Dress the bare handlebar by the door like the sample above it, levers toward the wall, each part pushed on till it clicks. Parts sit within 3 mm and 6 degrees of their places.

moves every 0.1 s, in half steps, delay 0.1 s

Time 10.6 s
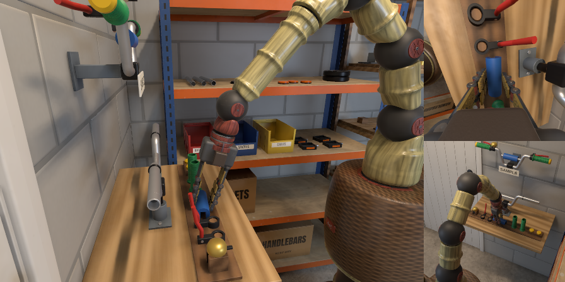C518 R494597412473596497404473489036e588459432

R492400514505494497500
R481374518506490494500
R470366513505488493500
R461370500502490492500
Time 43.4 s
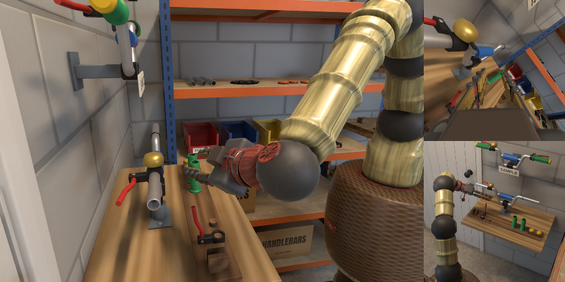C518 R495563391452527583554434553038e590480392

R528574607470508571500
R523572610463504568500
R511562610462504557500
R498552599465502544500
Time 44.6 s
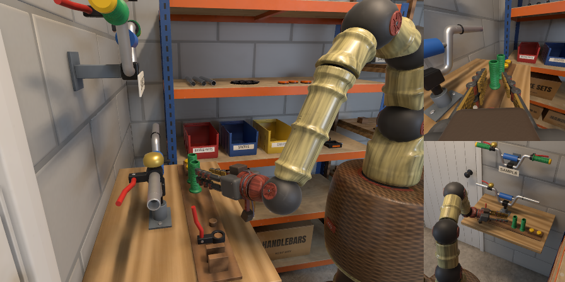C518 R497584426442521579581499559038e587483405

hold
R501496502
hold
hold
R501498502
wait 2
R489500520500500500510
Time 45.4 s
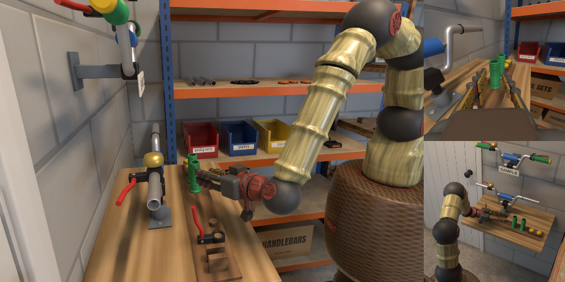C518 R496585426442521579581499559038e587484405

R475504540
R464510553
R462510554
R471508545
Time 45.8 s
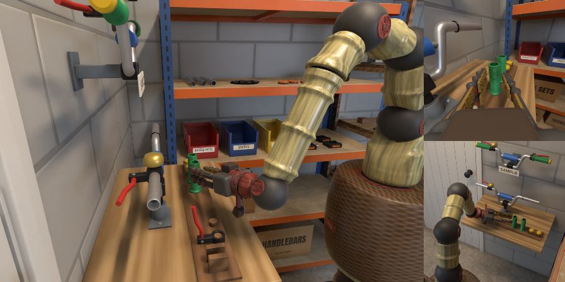C518 R491586433443521579581499559038e584485408

R481504532
R491500517
hold
hold
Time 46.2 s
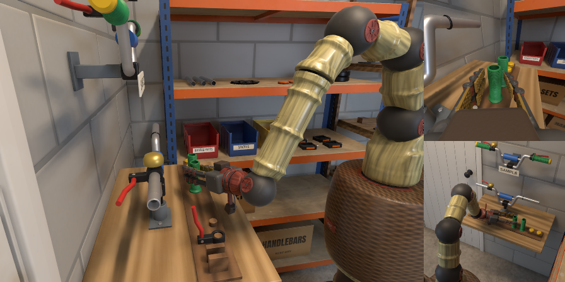C518 R487588438443521579581499559048e580486411

hold
R504496502499500503474
hold
hold
hold
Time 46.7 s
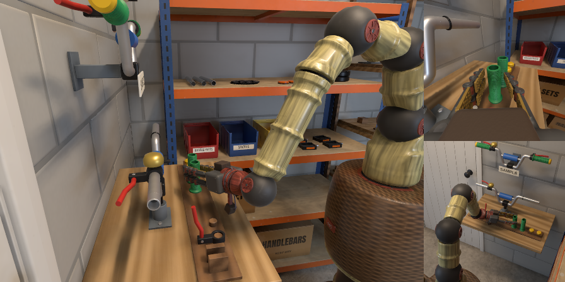C518 R487588439442521579581500559048e580486411

hold
hold
hold
hold
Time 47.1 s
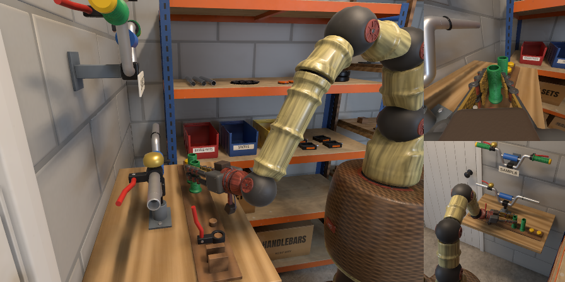C518 R487588439442521579581500559031e580486411

hold
hold
hold
R503492501
R503468501
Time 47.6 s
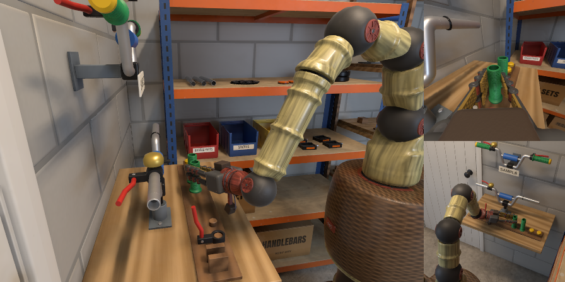C518 R487588439442521579581500559030e580486411

R501440495502498496500
R493424456514484473500
R486428409527470447500
R485440372533462434500
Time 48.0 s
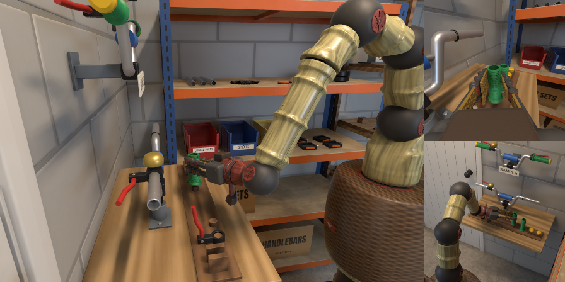C518 R487579436440522577578493562030e585480412

R491452362533462434500
R501462360529462439500
R509466360524464442500
R517470358517466446500
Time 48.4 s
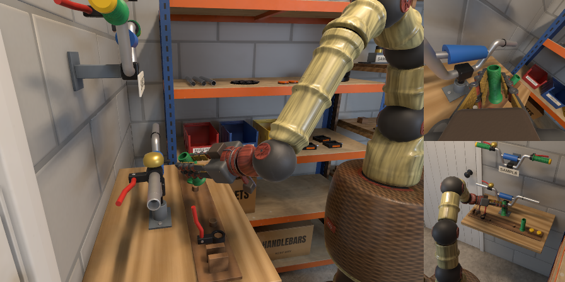C518 R485569408434534567547448572030e592472406

R523476357514466448500
R524482356510464450500
R524484356507460452500
R520486356508454454500
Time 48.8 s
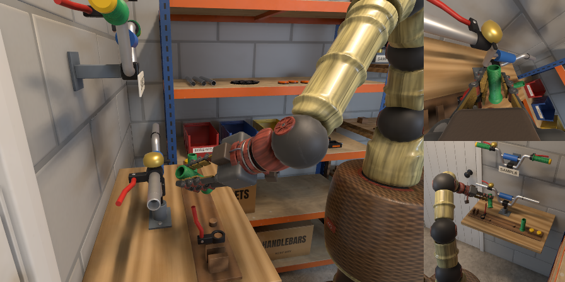C518 R488564379435551556507430571030e597468399

R517486355509448455500
R507486354514436457500
R497484356519426461500
R479480366526416469500
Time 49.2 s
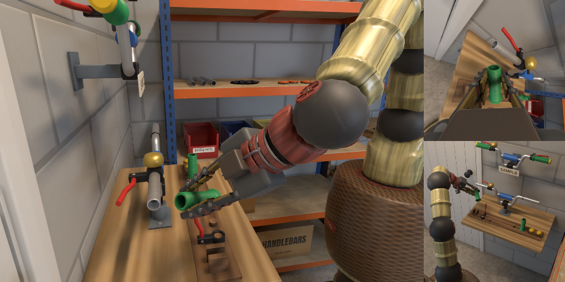C518 R491562346437570535454431556030e599467392

R469476379532412479500
R463476406535416489500
R463478433532426495500
R471486471521450500500
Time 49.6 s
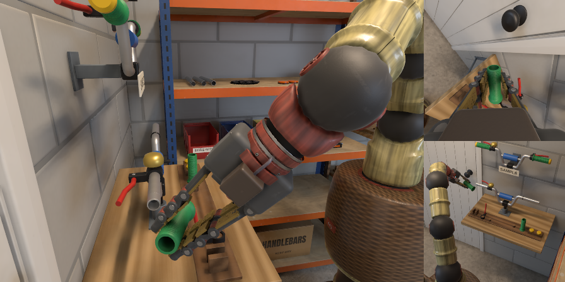C518 R486559325435574516427433511030e597469388

R482490501511472503500
R494496513
hold
R502496503
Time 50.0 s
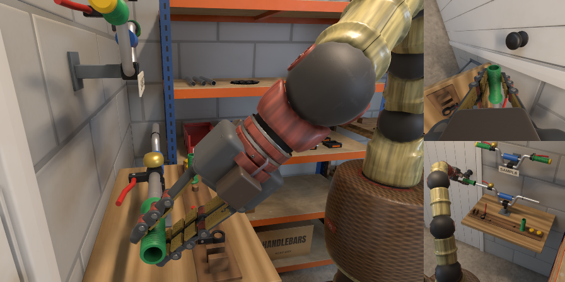C518 R482557322431572507428433486030e596469390

hold
hold
hold
R502494503500500500500
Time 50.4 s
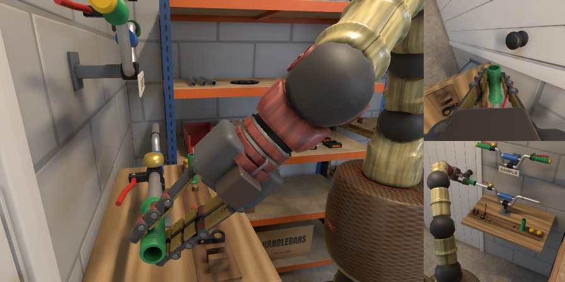C518 R482557322431572508427433486030e596469390

R503494505
hold
hold
hold
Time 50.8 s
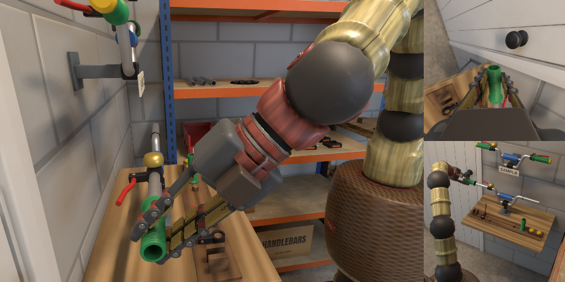C518 R482557322431572508427433486030e596468390

R500496504
R500498507502500499500
R500498512
R499498514
R499496514
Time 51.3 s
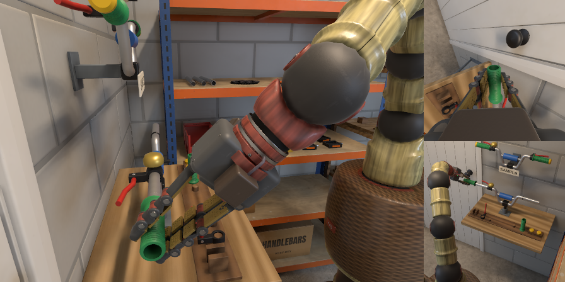C518 R481557323432573508427433485030e596469390

R499496514
R501496513
R501496513
R501494513
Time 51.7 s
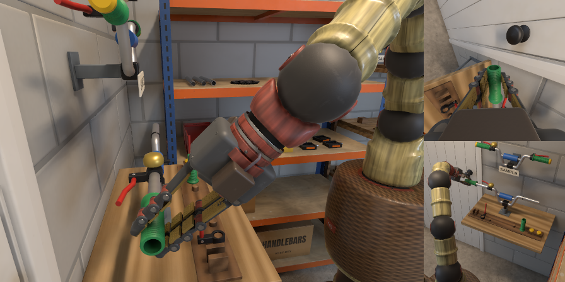C518 R481557326432573508427433485030e596468392

hold
hold
hold
hold
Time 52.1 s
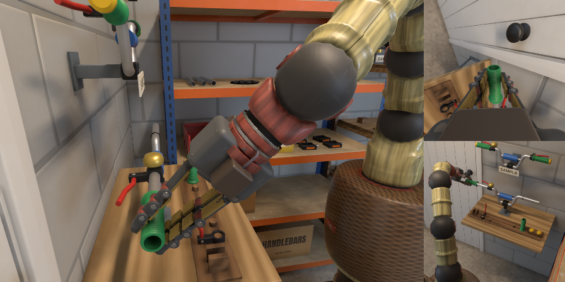C518 R480557327432573508427433485030e596467392

hold
R503494501
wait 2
R499496519
R497496539
R492494558
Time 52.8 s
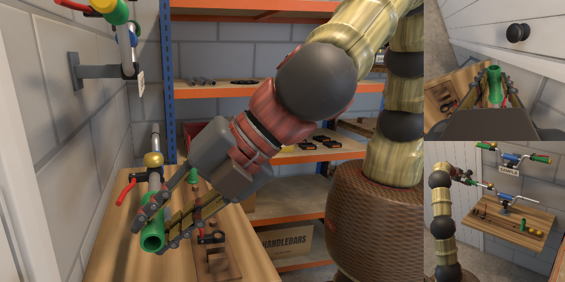C518 R480557328432573508427433485030e596466394

R490494566499500498500
R489496569
R490496566502502499500
R490496559
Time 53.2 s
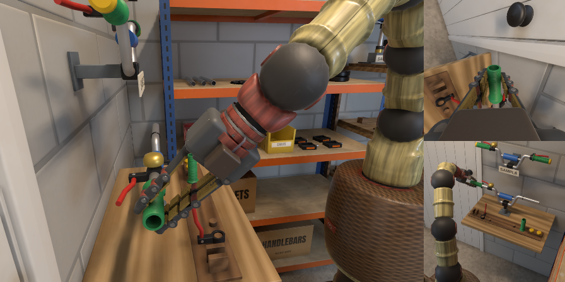C518 R478557341432573507427434485030e597462401

R493496551
R495496540503502501500
R498496536504504502500
R497496530505506501500
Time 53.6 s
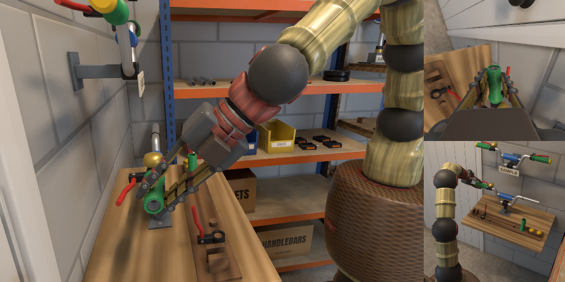C518 R476557349432573508426434485030e597461404

R496496537
hold
R497494534
hold
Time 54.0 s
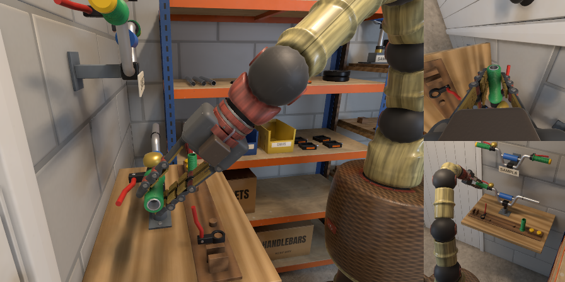C518 R476557349432573509427433485030e597460405

hold
hold
hold
hold
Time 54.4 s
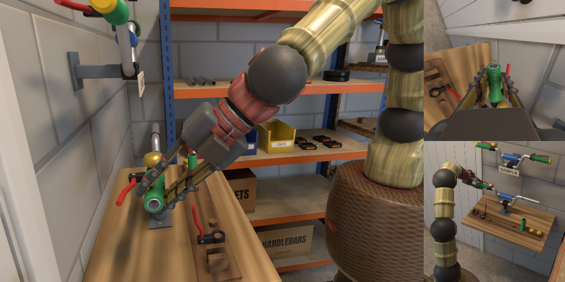C518 R476557350432573509427433486031e598460406

R501496513503502501518
R502496499500500500500
R502496496
hold
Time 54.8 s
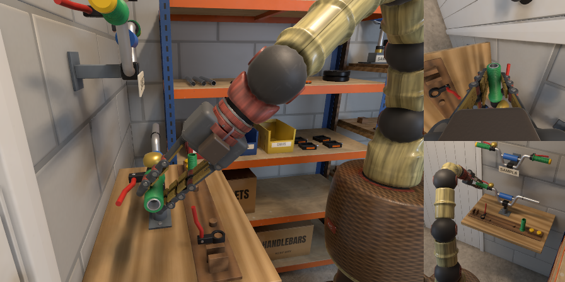C518 R476557350432573508427433486030e597460406

R502496499
hold
hold
hold
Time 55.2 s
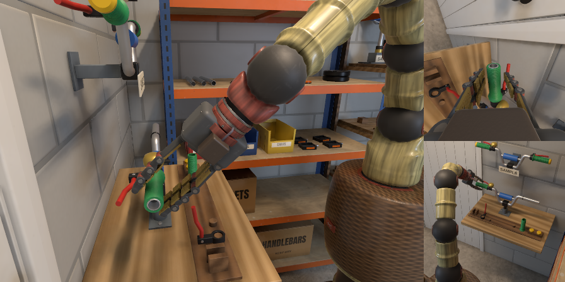C518 R476557350432573509427434486049e597461405

hold
hold
hold
hold
R523474500499500498493
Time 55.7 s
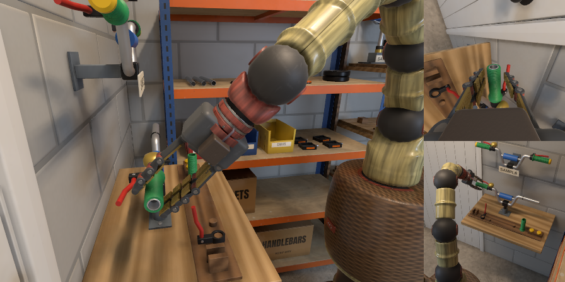C518 R476557350432573509427434486049e597461404

R546456499497504499500
R558458503488534507500
R557488511478566513500
R545514513471584522500
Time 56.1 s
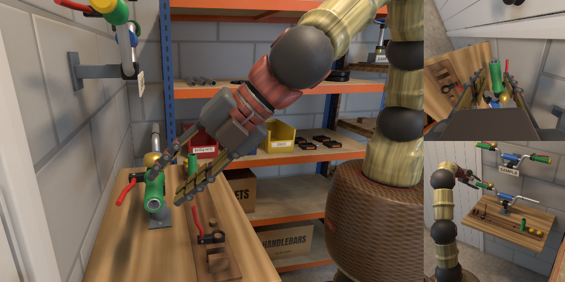C518 R484551350432572515427431500044e602457406

R535526516471586529500
R533534520471584538500
R531534521472582547500
R531540521470576555500
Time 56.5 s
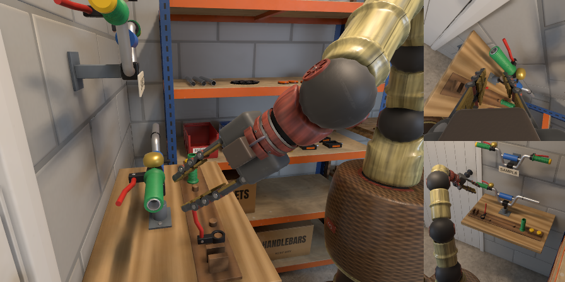C518 R491557353433563540458424550042e602464397

R527548519470570559500e473568435
R527554522468566565500e469576432
R526558520469562569500e471582434
R525562523467558575500
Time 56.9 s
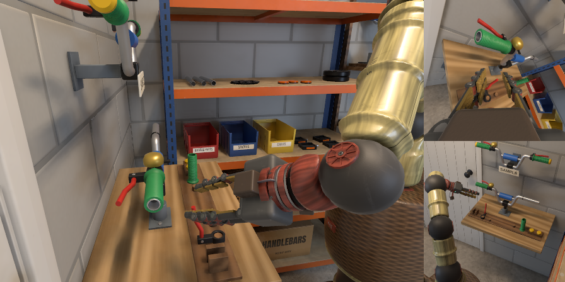C518 R497568357436543563528436572042e597479382

R523558524467552578500
R521550525469542574500
R517540525473534565500
R506526526480520542500
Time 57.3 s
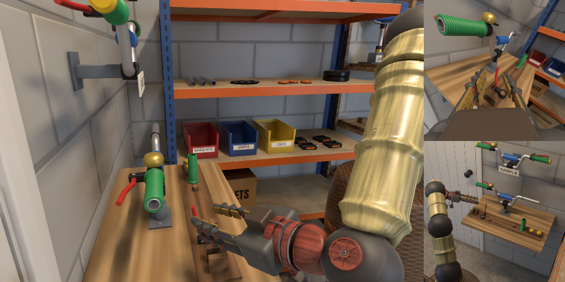C518 R501578361439528574569472567042e594491376

R494514525491510519500
R492502518497502506500
hold
hold
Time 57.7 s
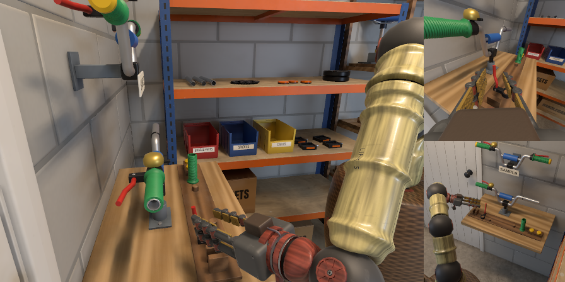C518 R500582364441524577576487563042e591496375

hold
hold
hold
R499498503
hold
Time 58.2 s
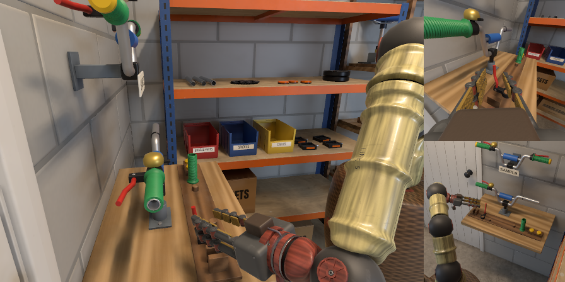C518 R500582364441524577576487563042e591496375

hold
hold
R492498518500502500486
R480504533
R467508547
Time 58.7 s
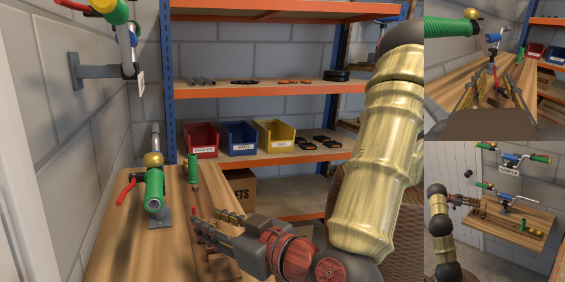C518 R499582365441524577577487563042e591496375

R467510550
R475506540
R486502527
R495498512
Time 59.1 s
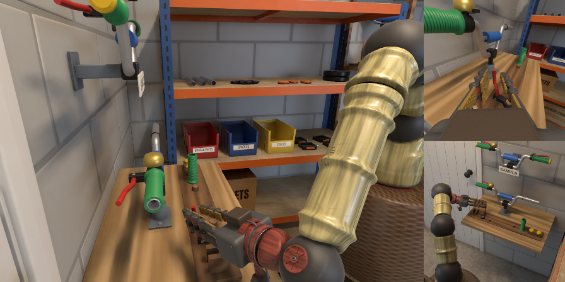C518 R492584374442524577577487562028e586497379

hold
hold
hold
R499496503501500502472
hold
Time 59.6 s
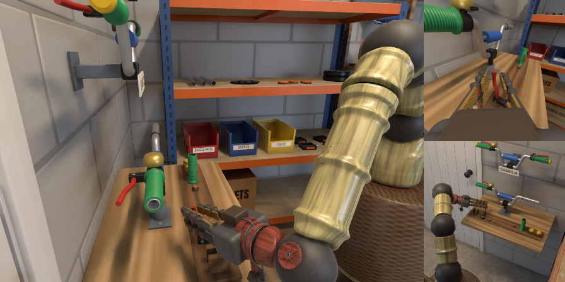C518 R492585375441524577577487563028e586497379

R501498502
hold
hold
hold
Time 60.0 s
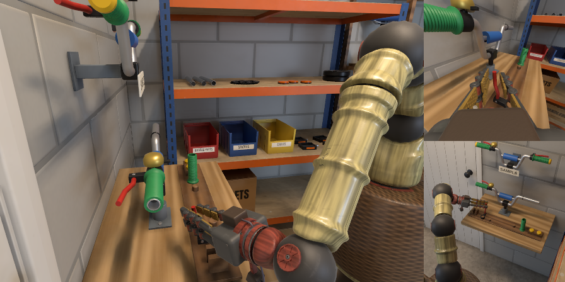C518 R491585375441523577577487562026e586497379

hold
hold
hold
hold
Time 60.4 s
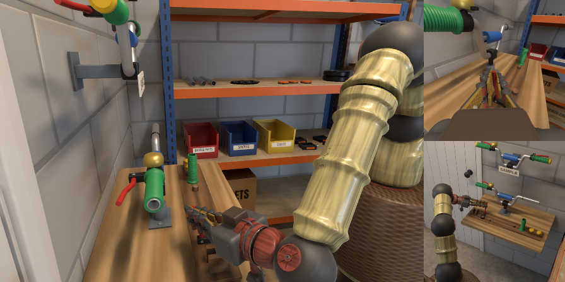C518 R491585375441523577577487562009e586497379

hold
R502492503
R502472503
R502450511494506501500
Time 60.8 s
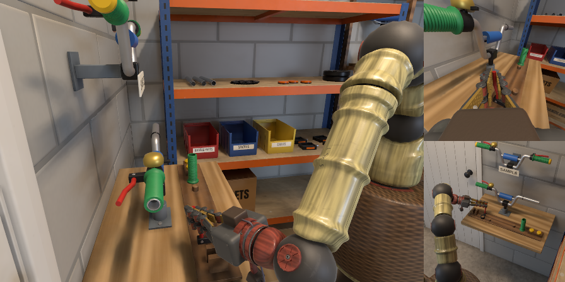C518 R491585375441523577577487562009e586497379

R499446554468528500500
R495460603440552496500
R488472630423564492500
R485482632418564490500
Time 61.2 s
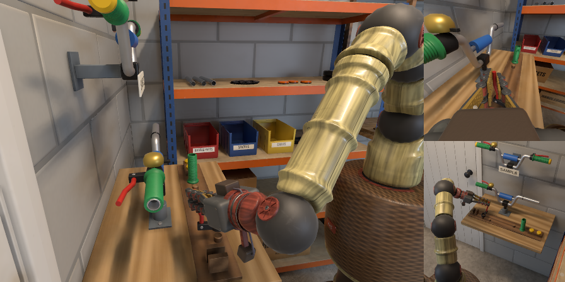C518 R491577384455539580587498550009e585487388

R479488630418556487500
R471490633418548487500
R462490636425532491500
R453490637432518496500
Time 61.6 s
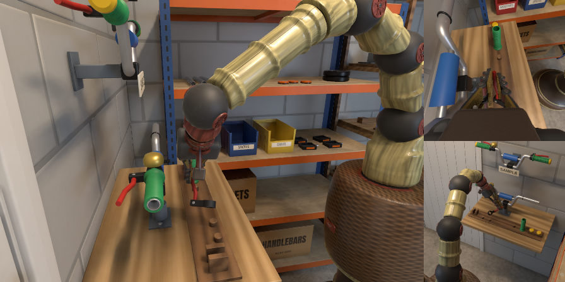C518 R485575414492585551600506506009e580471420

R449492634444506500500
R449496634452496505500
R446498634459488510500
R444498635464482514500
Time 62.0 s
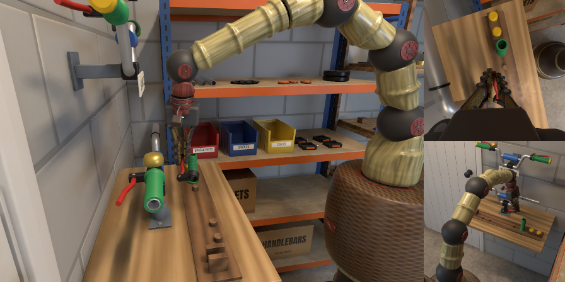C518 R476574437494598519600506500009e578468437

R442494634469476518500
R437490630473472525500
R428480623474472531500
R419468615477472539500
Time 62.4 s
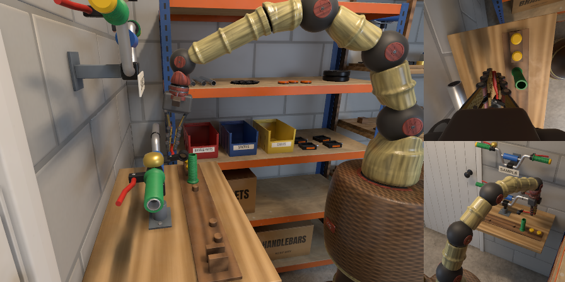C518 R463574464481598494597519512009e575470455

R410446599480472544500
R408430580482474548500
R415416552483478547500
R430420527488484542500
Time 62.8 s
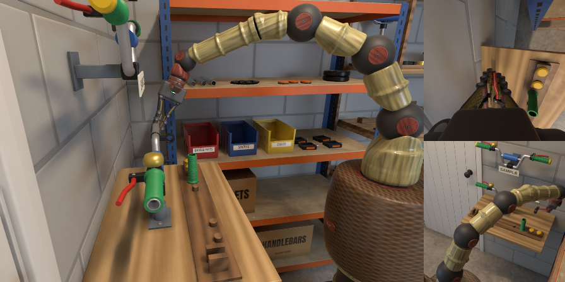C518 R446565485458587474584548524009e572476471

R457440497491490528500
R482466478495496515500
R498488476
hold
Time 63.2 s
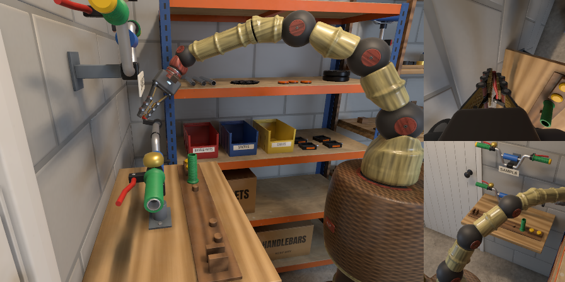C518 R435553487443574464570566526009e571478475

hold
hold
hold
hold
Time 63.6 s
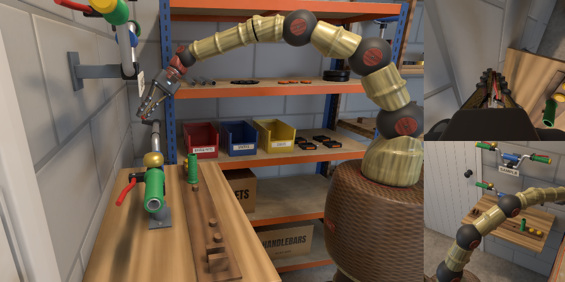C518 R435553487443574464570566526009e571479475

hold
R505496493
R504496491
hold
